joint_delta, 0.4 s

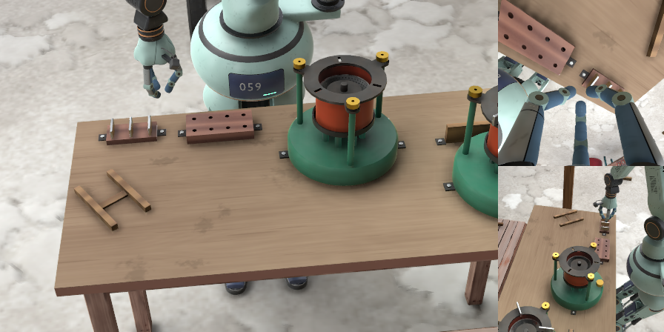R joints 47 10 135 12 31 31, 211 -240 141, -1 1 -100, 4 -100 -1, 19, tips 0 -18 147, 15 9 147, -15 9 147. Torso joints 278. Base. Camera 1838 -93 1289, -75 2 -66, 8 100 -5

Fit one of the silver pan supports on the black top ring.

R534630469550402430501t500500500i500500501m501501500 B500500500
